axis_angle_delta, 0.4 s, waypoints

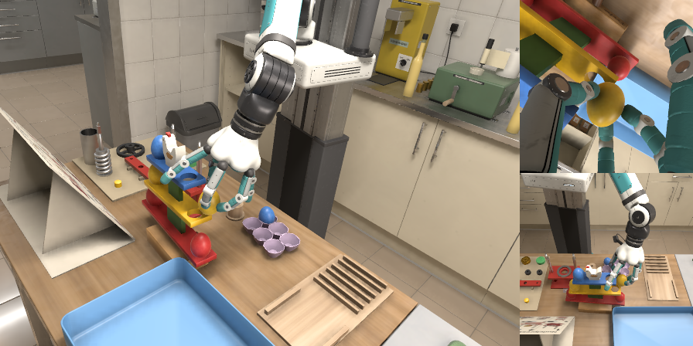R 572 451 216, 35 -12 -93, 28 96 -2, 35, tips 0 -25 147, 89 -29 145, 15 20 147, -16 21 146, -90 -30 145. Base. Camera 876 994 657, -52 -68 -52, -83 56 9

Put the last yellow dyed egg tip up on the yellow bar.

position: 0.7 -1.8 -1.2; rotation: 0.67 0.69 0.27 2.9; gripper: 2.0; thumb: 0.0 0.9 -0.4; index: 0.1 0.0 0.0; middle: -0.5 -0.7 -0.4; ring: 0.5 -0.8 -0.4; little: 0.0 0.0 0.0
base: 0.0 0.0 0.0
